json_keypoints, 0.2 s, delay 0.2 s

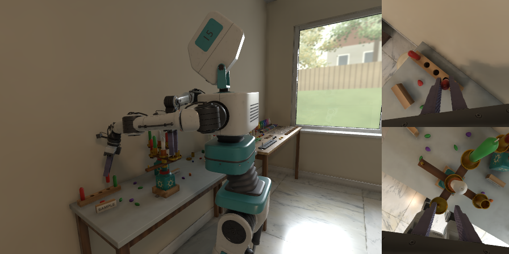R 332 51 238, 1 0 -100, 22 -97 0, 45. L 684 203 120, 25 18 -95, 60 -80 1, 19. Base. Camera -243 877 528, 49 -86 -16, -87 -48 -4
{"right": {"points": [331.3, 50.2, 357.9, 325.1, 82.2, 237.9, 339.5, 18.9, 237.9]}, "left": {"points": [654.1, 181.1, 234.3, 695.9, 187.0, 120.3, 672.8, 218.1, 120.0]}, "base": [0.0, 0.0, 0.000]}

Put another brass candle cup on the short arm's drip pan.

{"right": {"points": [355.4, -34.7, 368.1, 356.3, -2.7, 248.2, 361.3, -66.0, 248.1]}, "left": {"points": [631.3, 142.9, 321.0, 671.8, 146.5, 206.9, 654.1, 175.4, 206.5]}, "base": [0.0, -0.1, 0.000]}
